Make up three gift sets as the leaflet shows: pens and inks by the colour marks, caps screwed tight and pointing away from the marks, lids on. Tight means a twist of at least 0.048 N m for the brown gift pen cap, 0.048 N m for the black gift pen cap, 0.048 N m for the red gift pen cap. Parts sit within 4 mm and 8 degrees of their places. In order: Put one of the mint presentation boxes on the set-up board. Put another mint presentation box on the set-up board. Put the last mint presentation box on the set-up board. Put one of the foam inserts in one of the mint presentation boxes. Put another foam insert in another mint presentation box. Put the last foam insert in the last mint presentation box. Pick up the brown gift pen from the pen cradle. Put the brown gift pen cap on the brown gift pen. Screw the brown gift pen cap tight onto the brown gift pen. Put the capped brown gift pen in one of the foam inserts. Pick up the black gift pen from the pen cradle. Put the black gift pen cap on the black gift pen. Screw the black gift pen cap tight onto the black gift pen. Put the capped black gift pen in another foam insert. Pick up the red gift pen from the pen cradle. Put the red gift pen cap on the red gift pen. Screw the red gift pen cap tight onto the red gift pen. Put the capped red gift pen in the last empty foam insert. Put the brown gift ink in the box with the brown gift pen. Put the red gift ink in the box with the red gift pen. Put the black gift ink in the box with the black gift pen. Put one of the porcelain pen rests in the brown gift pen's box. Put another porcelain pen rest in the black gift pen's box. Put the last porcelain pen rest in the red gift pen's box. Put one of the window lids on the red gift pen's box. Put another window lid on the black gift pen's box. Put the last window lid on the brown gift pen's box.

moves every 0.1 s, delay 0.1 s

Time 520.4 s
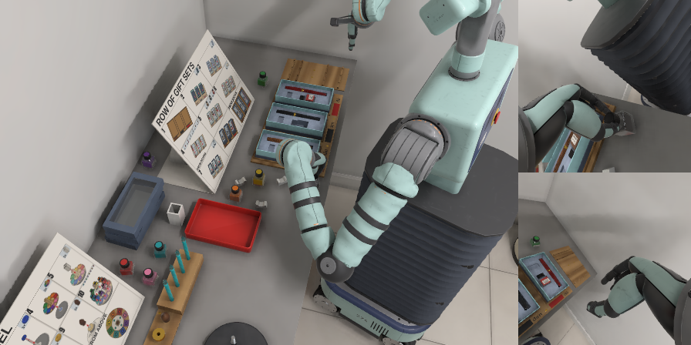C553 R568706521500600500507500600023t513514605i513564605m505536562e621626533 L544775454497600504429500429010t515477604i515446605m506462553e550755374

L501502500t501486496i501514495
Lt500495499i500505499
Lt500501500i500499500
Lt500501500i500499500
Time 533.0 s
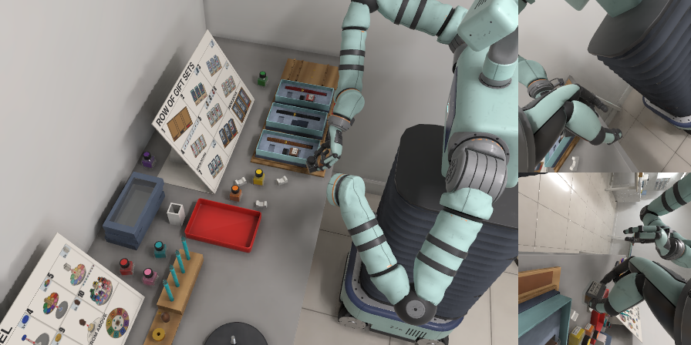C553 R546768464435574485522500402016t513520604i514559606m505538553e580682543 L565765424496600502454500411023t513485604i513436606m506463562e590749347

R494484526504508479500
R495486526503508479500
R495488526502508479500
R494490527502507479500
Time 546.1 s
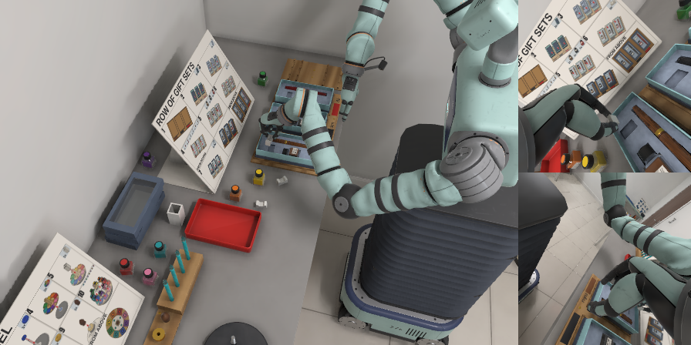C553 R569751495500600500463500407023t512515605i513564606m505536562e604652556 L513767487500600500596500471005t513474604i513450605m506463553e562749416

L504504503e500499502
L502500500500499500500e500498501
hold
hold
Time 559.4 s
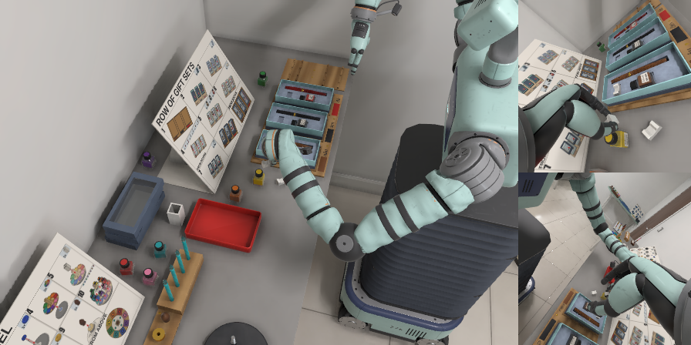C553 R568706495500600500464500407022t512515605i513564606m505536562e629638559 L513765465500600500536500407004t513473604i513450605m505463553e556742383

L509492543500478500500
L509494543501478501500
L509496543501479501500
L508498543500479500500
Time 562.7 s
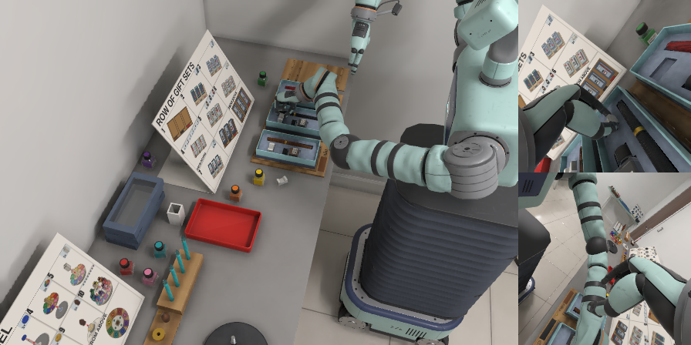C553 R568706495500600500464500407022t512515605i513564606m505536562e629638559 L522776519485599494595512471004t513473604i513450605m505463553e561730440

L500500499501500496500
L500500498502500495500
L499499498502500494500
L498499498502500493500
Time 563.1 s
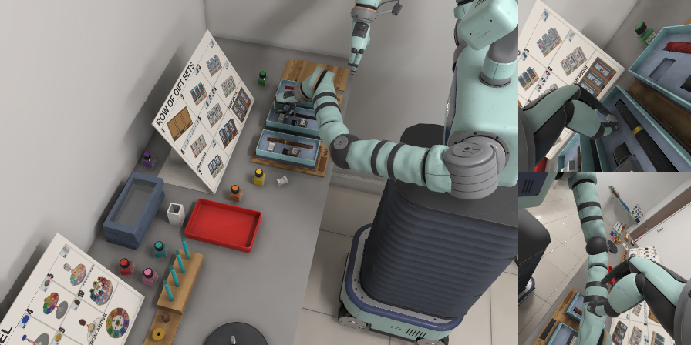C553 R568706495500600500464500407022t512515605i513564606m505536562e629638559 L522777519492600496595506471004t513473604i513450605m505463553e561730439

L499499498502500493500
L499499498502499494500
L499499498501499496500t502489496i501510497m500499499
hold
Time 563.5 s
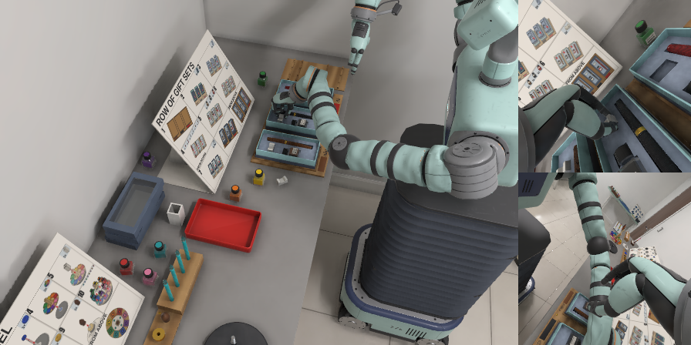C553 R568706495500600500464500407022t512515605i513564606m505536562e629638559 L522777519502600498596498472004t513473604i513450605m505463553e560729439

hold
Lt501491498i501508498
Lt500497499i500503499
Lt500501500i500499500
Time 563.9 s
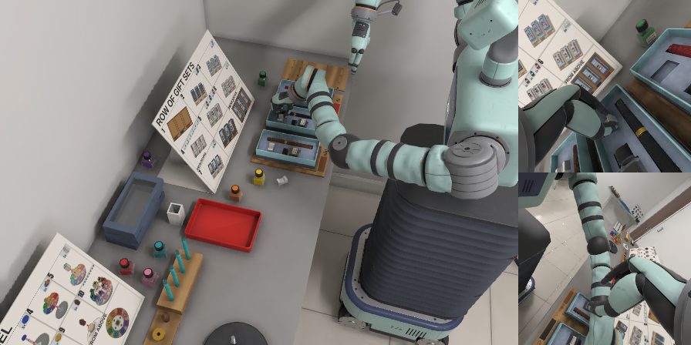C553 R569706495500600500464500407022t512515605i513564606m505536562e629638559 L522777519502600498596497472005t514473604i513449605m505462552e560729439

Lt500501500
Lt500502500i500498500
Lt500502500i500497500
Lt500505500i500492500m500500502
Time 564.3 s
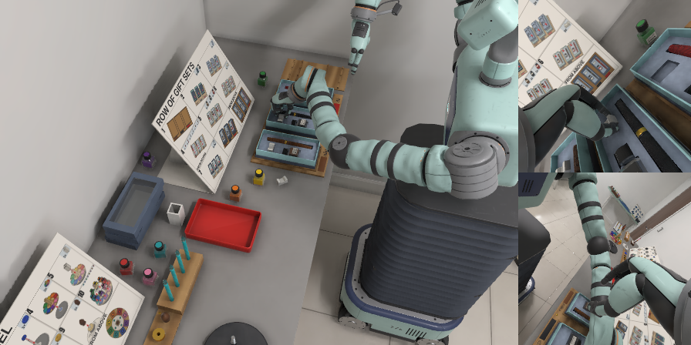C553 R568706495500600500464500407022t512515605i513564606m505536562e629638559 L522777519502600498596497472008t513476604i513448605m505462552e560729439

Lt500506500i500490500m500501503
Li499489500m500501506
Lt499503500i499491500m500501506
Lm500501506
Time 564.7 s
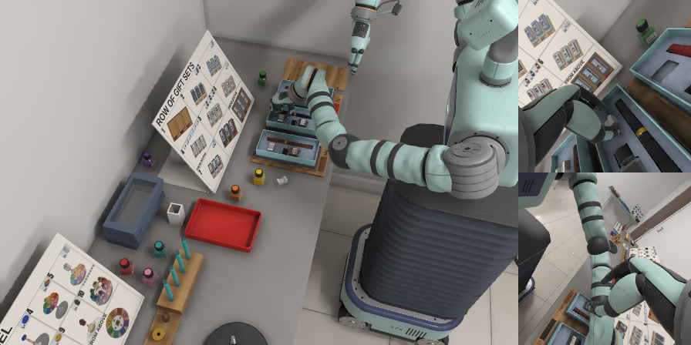C553 R569706495500600500464500407022t512515605i513564606m505536562e629638559 L522777519502600498596497472017t513481604i513440605m505463555e560729439

Lm500500504
Li500499500
hold
Li500501500m500500501
Li500502501
Li500503501
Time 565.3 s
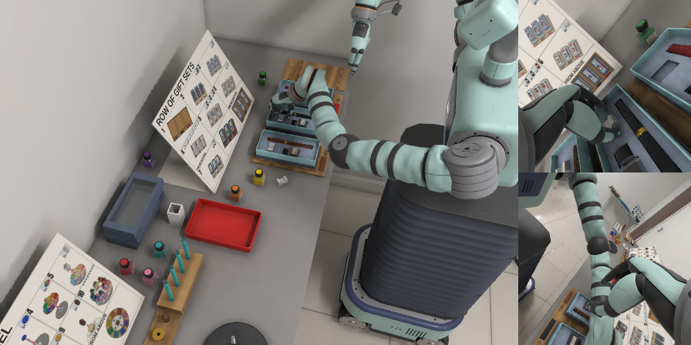C553 R568706495500600500464500407022t512515605i513564606m505536562e629638559 L522777519502600498596497472020t513482604i512436605m505463562e560729439

L501499498
L501500497i500503500
Li500504500
hold
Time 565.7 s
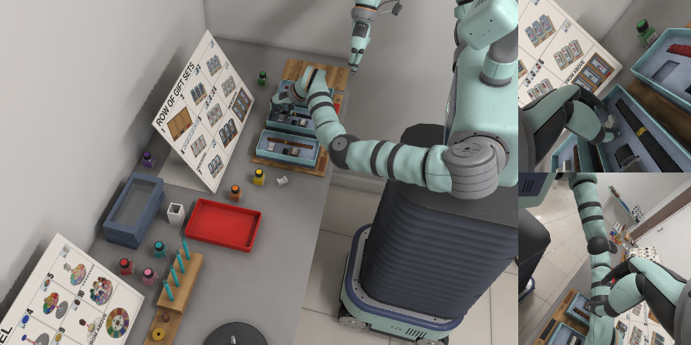C553 R569706495500600500464500407022t512515605i513564606m505536562e629638559 L522777518502600498596498472020t513482604i512437606m505463562e560729439

Li501504499
Li501504499
L501498498
L501495499
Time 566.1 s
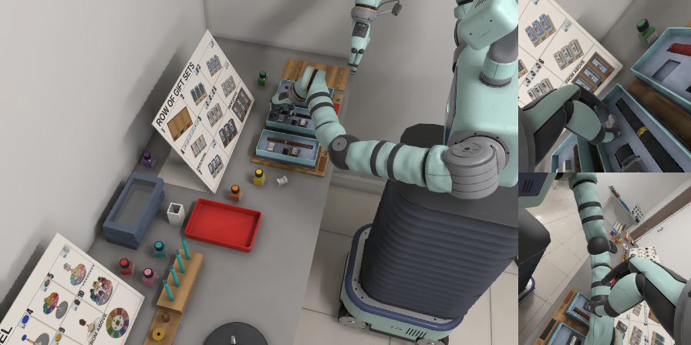C553 R568706495500600500464500407022t512515605i513564606m505536562e629638559 L522777518502600498596497472018t513482604i513440605m505463562e560729439

L501488498i500501500
L502478497500501500500i499499500
L504471490500504500500
L507468480500508500500e484499474
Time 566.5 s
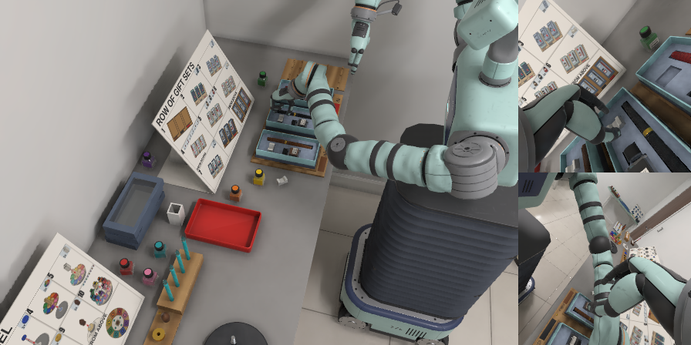C553 R568706495500600500464500407022t512515605i513564606m505536562e629638559 L522771518502600498595497470018t513482604i513441605m505463562e559728438

L510470468501512500500i500499500e481503461
L513474456501517500500
L515478449500520499500
L516481446500521499500
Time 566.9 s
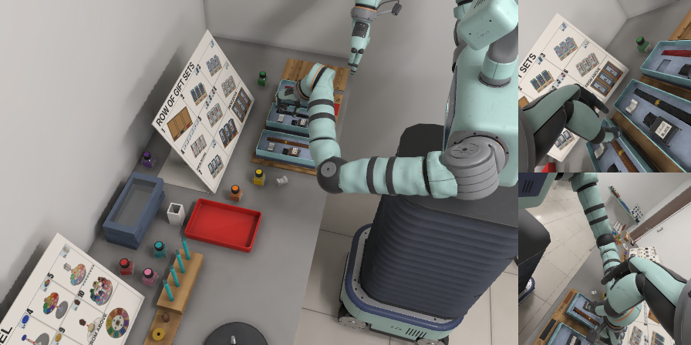C553 R568706495500600499464500407022t512515605i513564606m505536562e629638559 L526759502501600499587499451018t513482604i513440605m505463562e551730421

L517484446500521500500
L518486445499521499500
L517489446499521499500
L516492449500521499500
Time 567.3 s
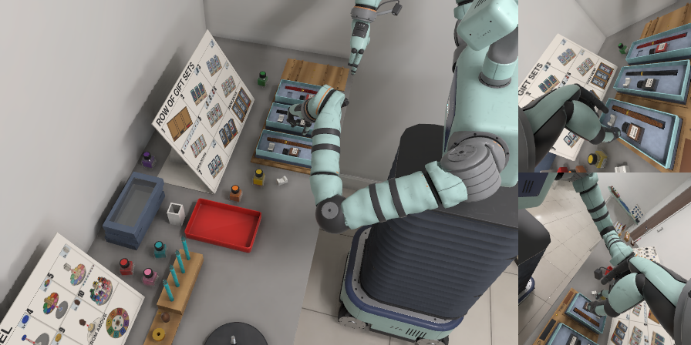C553 R568706495500600499464500407022t512515605i513564606m505536562e629638559 L534752476500600500564500424018t512482604i513440605m505463562e549732388

L514495457500517499500
L510498470500512499500
L506499483500507499500
L502499494499503499500
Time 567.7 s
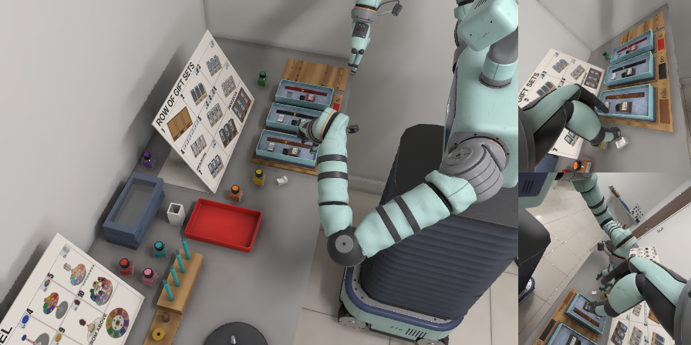C553 R568706494500600500464500407022t512515605i513564606m505536562e629638559 L538751462500600501549501413018t512482604i513440605m505463562e553732373

L501499499
hold
hold
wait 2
L501499501
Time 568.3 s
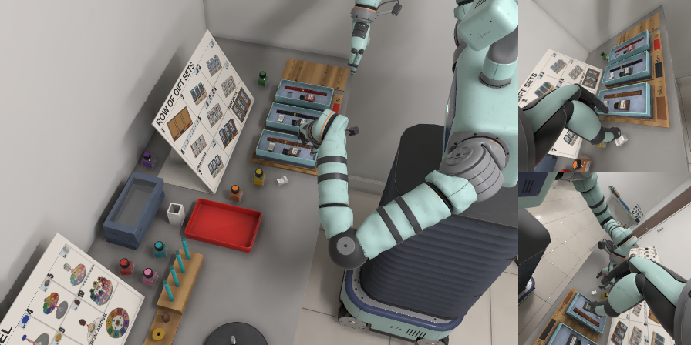C553 R568706495500600500464500407022t512515605i513564606m505536562e629638559 L538751462501600500548499412018t512482604i513440605m505463562e554731372

hold
hold
hold
B500501497
B502503488
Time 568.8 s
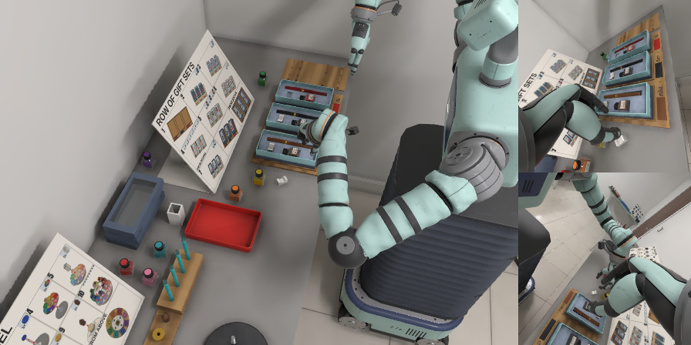C553 R568706495500600500464500407022t512515605i513564606m505536562e629638559 L538751462501600500548499412018t512482604i513440605m505463562e553731372

B504506475
L500499499 B505509462
B507512451
B508514442
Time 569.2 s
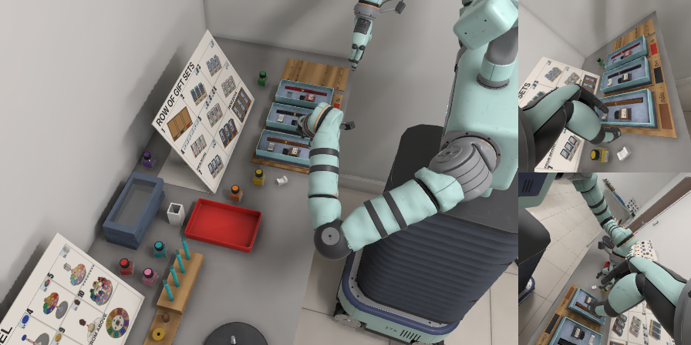C553 R570706500500600500456500410022t512515605i513564606m505536562e635638558 L537751470501600500540499408018t512482604i513440605m505463562e546731377

B509515434
B511516429
B511518427
B511518426
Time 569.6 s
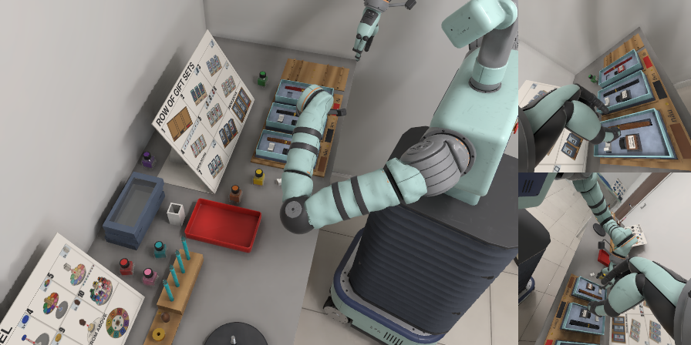C553 R575706509500600500438500421022t512515605i513564606m505536562e650638554 L537751487501600499520499402018t512482604i513440605m505463562e527731394

B511517428
B510515434
B508514441
B507512450
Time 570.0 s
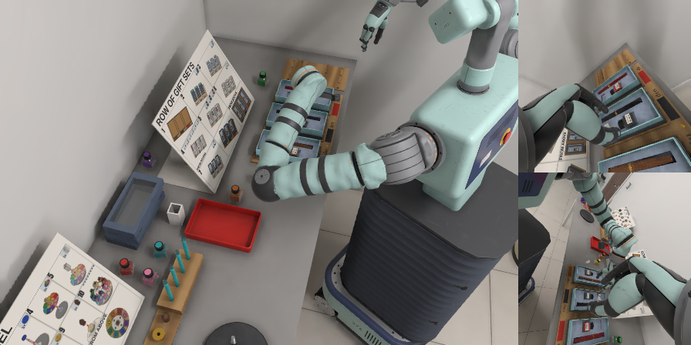C553 R582706518500600500423500436022t512515605i513564606m505536562e666638546 L540751504501600499499499400018t512482604i513440605m505463562e511731416

B506509461
B504506473
B501504486
hold
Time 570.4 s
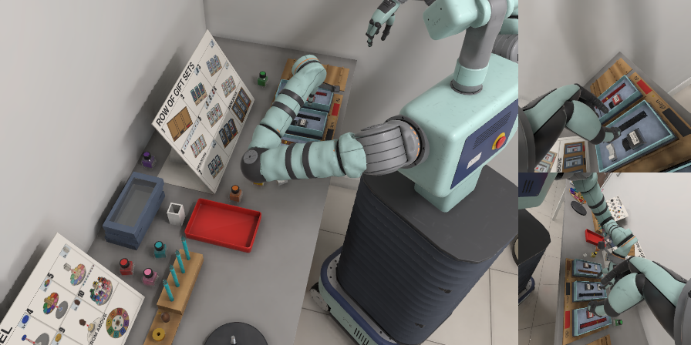C553 R587706522500600500417500445022t512515605i513564606m505536562e674638540 L543751513501600499488499401018t512482604i513440605m505463562e504731430

hold
hold
hold
L500499499
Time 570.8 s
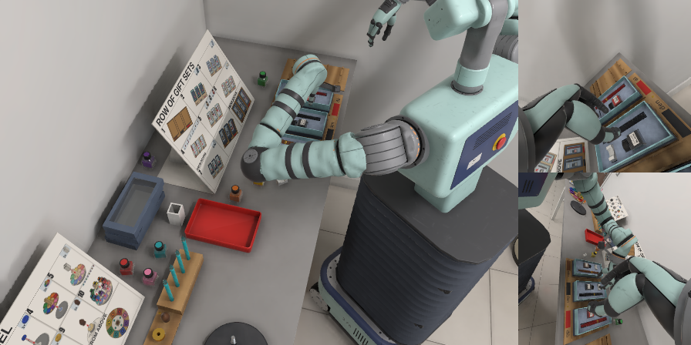C553 R587706522500600500417500445022t512515605i513564606m505536562e674638539 L544751513500600499488499401018t512482604i513440605m505463562e504731430

L498499493500498499500
L495500484500495498500
L490502472500491495500
L486506462500488493500
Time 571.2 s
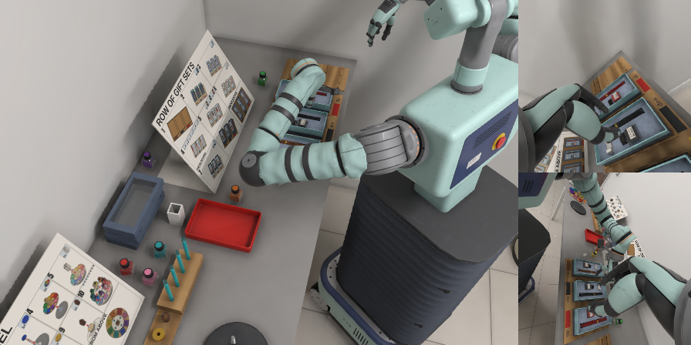C553 R587706522500600500417500445022t512515605i513564606m505536562e674638539 L541752506505600500496500400018t512482604i513440605m505463562e502731422

L483511456501487492500
L482515453501486492500e509503434
L482518453501486491500e516501433
L482521455501486491500e520496434
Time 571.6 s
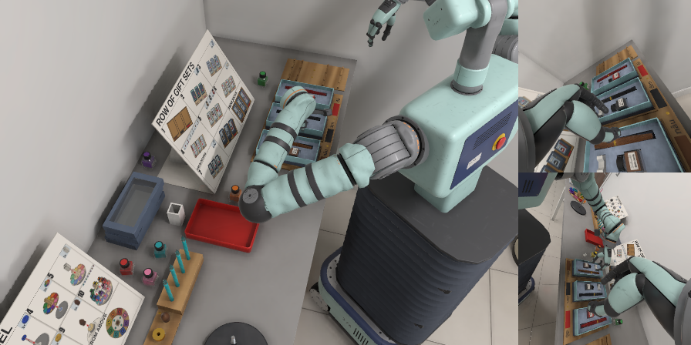C553 R587706522500600500417500445022t512515605i513564606m505536562e674638539 L534757489515599503514501401018t512482604i513440605m505463562e504731401

L483524456501486492500e526494438
L484525457501487493500e530494443
L485525459502488493500e533496451
L487525464502489494500
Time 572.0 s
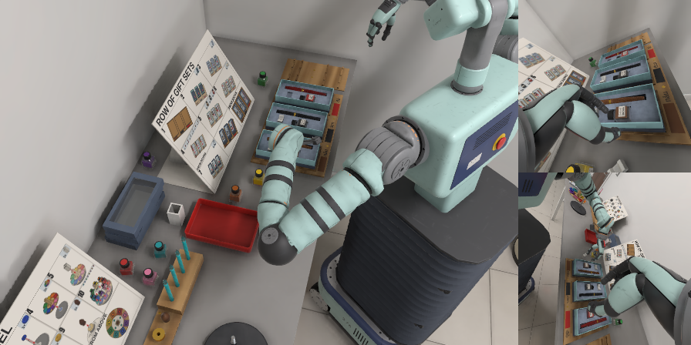C553 R587706522500600500417500445022t512515605i513564606m505536562e674638539 L526769468528595511536500407018t512482604i513440605m505463562e518728367

L491519474501492496500
L495512484500495498500
L498506493500497499500
hold
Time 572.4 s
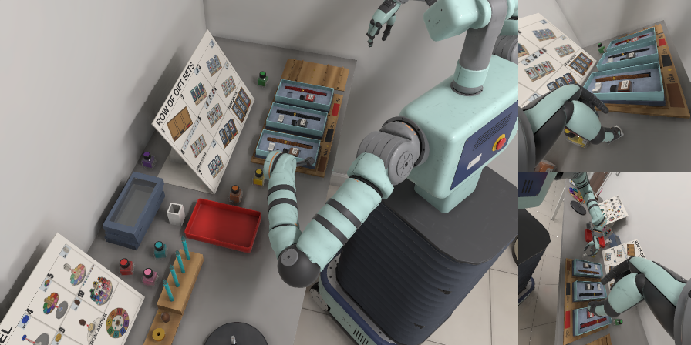C553 R587706522500600500417500445022t512515605i513564606m505536562e674638539 L523776460531594515544500410018t512482604i513440605m505463562e526728359

hold
hold
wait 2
L502498501
hold
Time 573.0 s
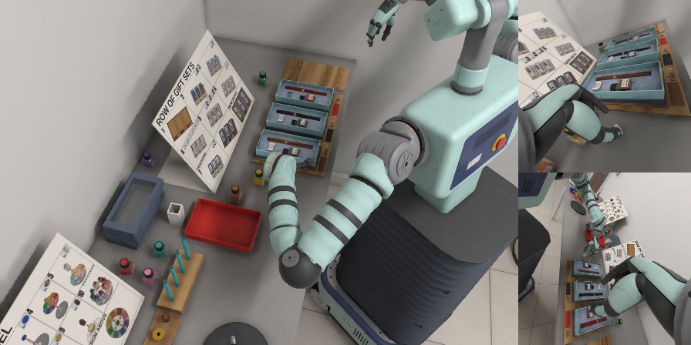C553 R587706522500600500417500445022t512515605i513564606m505536562e674638539 L523776460531594515544500410018t512482604i513440605m505463562e526728359

hold
hold
L501502499
L501505499
L501509498500500501500
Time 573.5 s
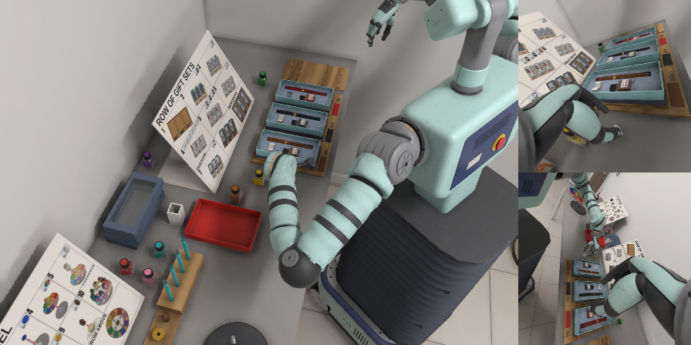C553 R587706522500600500417500445022t512515605i513564606m505536562e674638539 L523776460531594515544500410018t512482604i513440605m505463562e526729360

L501513498
L501514498
L501511499
L501507500
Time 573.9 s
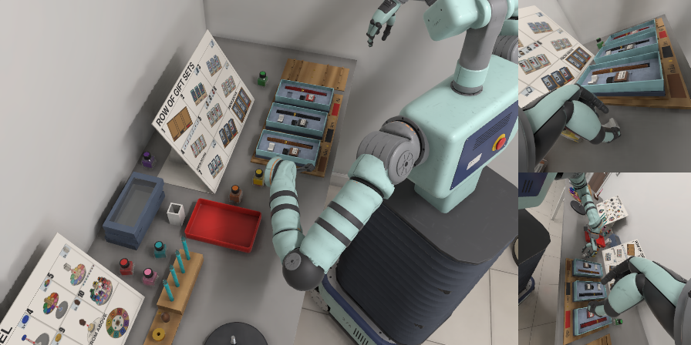C553 R587706522500600500417500445022t512515605i513564606m505536562e674638539 L523782460530594515544500410018t512482604i513440605m505463562e528732359

L500503500
hold
hold
Lt500497500i500502500
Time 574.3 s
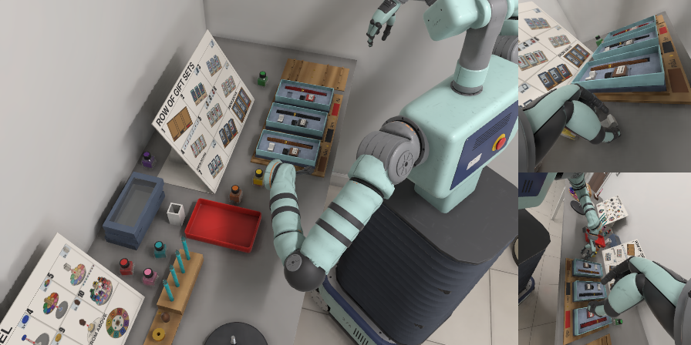C553 R587706522500600500417500445022t512515605i513564606m505536562e674638539 L523785460530594515544500410018t513482604i513440605m505463562e529734360

Lt500495500i500504500
hold
L501499500t500496500i500504500
Lt500496500i500504500
Lt500496500i500504500
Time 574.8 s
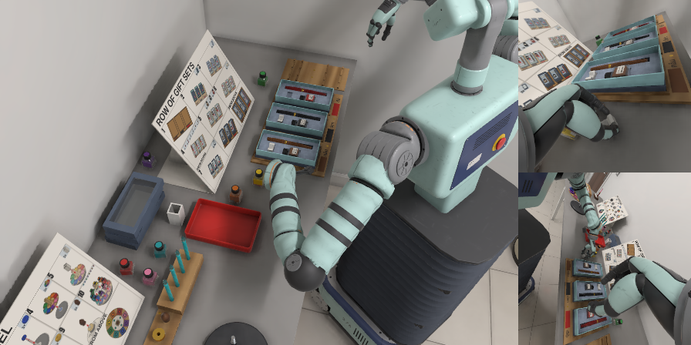C553 R587706522500600500417500445022t512515605i513564606m505536562e674638539 L523785460530594515544500410011t513477604i513444605m505463562e529734360

Lt500496500i500504500
Lt500496500i500504500
Lt500496500i500504500
Lt500498499i500503499
Lt500494498i501507498m500500498
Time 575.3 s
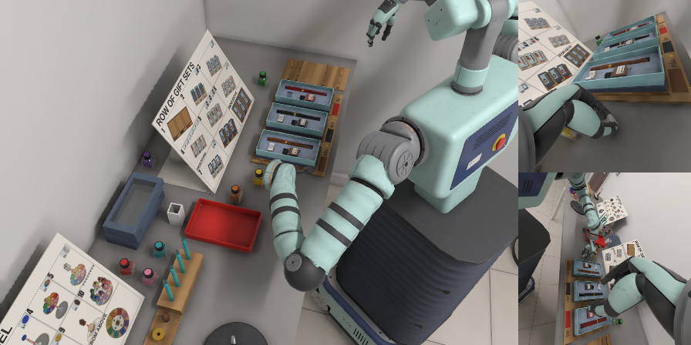C553 R587706522500600500417500445022t512515605i513564606m505536562e674638539 L523785460530594515544500410005t513473605i513448606m505463562e529734360

Lt501489496i502511496m500500497
hold
Lt501488496i502511496m500500497
Lm500500497
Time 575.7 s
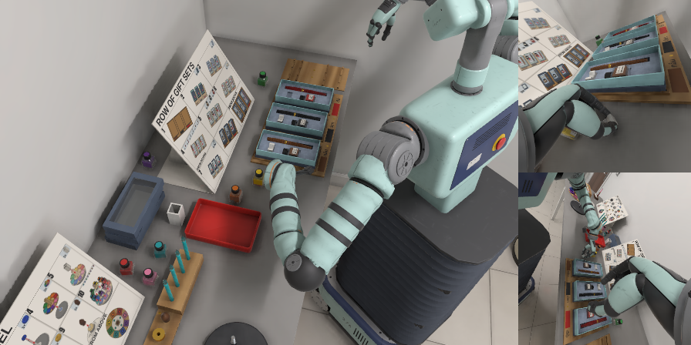C553 R587706522500600500417500445022t512515605i513564606m505536562e674638539 L523785460530594515544500410004t513473604i513449605m505463560e529734360

hold
Lm500500497
hold
L501495499
L502491500500499500500t501489497m500500498
